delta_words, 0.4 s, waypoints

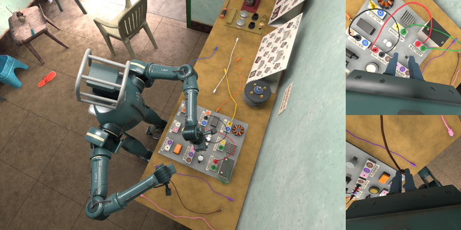R -138 1075 102, -9 99 14, -89 -1 -46, 10. L 75 1041 242, 35 94 0, 2 -1 -100, 27. Base. Camera 1231, -8 93 36, 100 9 0

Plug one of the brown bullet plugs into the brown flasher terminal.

R right 92 down 2 away 65 tipnear 17 ccw 9 tipright 11 close 9 L right 33 up 4 away 116 tipnear 2 ccw 14 tipleft 18
